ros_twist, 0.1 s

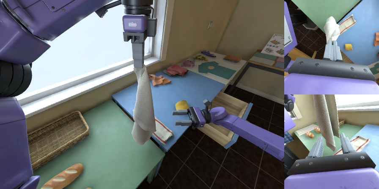R 481 -110 1011, -15 99 -9, 99 15 1, 51. L 441 69 1312, 0 0 -100, 100 -5 0, 3. Base. Head 9 41. Camera 133 12 1455, 74 11 -66, 15 -99 0

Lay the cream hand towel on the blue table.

right_twist: {linear: {x: 0.076, y: 0.082, z: -0.066}, angular: {x: -0.20, y: -0.05, z: 0.35}}
right_gripper: {position: 0.046}
left_twist: {linear: {x: 0.000, y: 0.000, z: 0.000}, angular: {x: 0.00, y: 0.00, z: 0.00}}
left_gripper: {position: 0.000}
cmd_vel: {linear: {x: 0.000, y: 0.000}, angular: {z: 0.00}}
head: {pan: 0.00, tilt: 0.00}
